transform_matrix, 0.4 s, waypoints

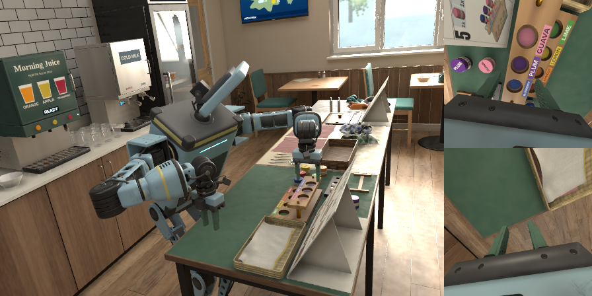R 400 -287 133, -1 -1 -100, 100 1 -1, 41. L 507 189 134, 0 0 -100, -97 -26 0, 71. Base. Camera 1185 -989 769, -66 67 -33, 74 66 -12
right matrix: -0.009 1.000 -0.007 0.400 1.000 0.009 -0.006 -0.287 -0.006 -0.007 -1.000 0.133; gripper: 0.041
left matrix: 0.256 -0.967 -0.004 0.507 -0.967 -0.256 0.001 0.189 -0.002 0.004 -1.000 0.134; gripper: 0.071
base: 0.000 0.000 0.000

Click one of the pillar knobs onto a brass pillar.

right matrix: -0.009 1.000 -0.007 0.400 1.000 0.009 -0.006 -0.286 -0.006 -0.007 -1.000 0.134
left matrix: 0.251 -0.968 -0.006 0.524 -0.968 -0.251 0.002 0.258 -0.004 0.005 -1.000 0.139; gripper: 0.053
